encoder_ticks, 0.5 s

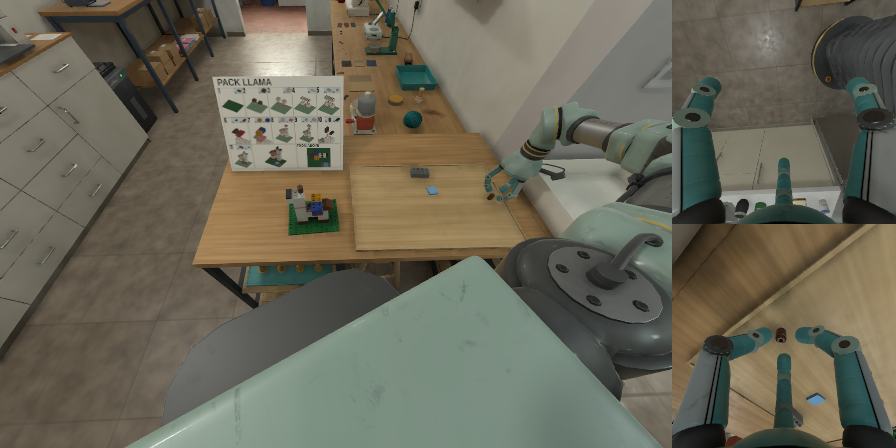R joints 79 90 -103 65 -103 81 41, 289 -726 892, 0 0 -100, 1 100 0, 32, tips 0 -24 146, 21 12 147, -20 12 146. L joints 16 110 1 121 -103 116 -100, 290 447 1167, 0 0 -100, 0 -100 0, 142, tips 0 82 147, 71 -41 147, -71 -41 147. Torso joints 415. Base. Head -27 56. Camera 86 -33 1437, 50 -25 -83, -45 -89 0
2945,3071,880,2790,879,2970,2513,32,0,-24,146,21,12,147,-20,12,146,2230,3299,2061,3423,874,3372,915,142,0,82,147,71,-41,147,-71,-41,147,415,0,0,2048,1743,2685

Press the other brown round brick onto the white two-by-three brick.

2910,3051,859,2770,932,2911,2524,31,0,-24,146,20,12,146,-21,12,146,2231,3299,2060,3423,874,3373,915,142,0,82,147,71,-41,147,-71,-41,147,414,0,0,2048,1743,2685
